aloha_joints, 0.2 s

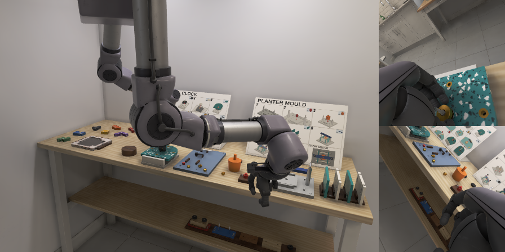R joints -5 -1 91 36 -77 -78, 359 -156 85, -1 2 -100, 30 95 2, 20, tips 15 22 108, 23 71 110, 5 43 74, -11 40 66, -27 38 59. L joints -12 32 80 67 -86 -120, 221 405 57, -1 1 -100, 28 96 1, 23, tips 16 -30 123, 22 -69 125, 5 -67 124, -11 -40 63, -27 -38 57. Torso joints 790. Base. Camera -83 -730 511, 34 89 -28, 94 -35 2
[-0.214, 0.552, 1.389, 1.165, -1.498, -2.089, 0.24, 0.016, -0.030, 0.123, 0.022, -0.069, 0.125, 0.005, -0.067, 0.124, -0.011, -0.040, 0.063, -0.027, -0.038, 0.057, -0.087, -0.023, 1.589, 0.630, -1.344, -1.364, 0.21, 0.015, 0.022, 0.108, 0.023, 0.071, 0.110, 0.005, 0.043, 0.074, -0.011, 0.040, 0.066, -0.027, 0.038, 0.059, 0.790, 0.000, 0.000, 0.000]

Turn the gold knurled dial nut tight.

[-0.362, 0.633, 1.475, 1.367, -1.160, -1.769, 0.27, 0.015, -0.025, 0.124, 0.022, -0.070, 0.125, 0.005, -0.070, 0.125, -0.011, -0.040, 0.063, -0.027, -0.038, 0.057, -0.088, -0.022, 1.590, 0.629, -1.344, -1.363, 0.21, 0.015, 0.022, 0.108, 0.023, 0.071, 0.110, 0.005, 0.044, 0.073, -0.011, 0.040, 0.066, -0.027, 0.038, 0.059, 0.790, 0.000, 0.000, 0.000]
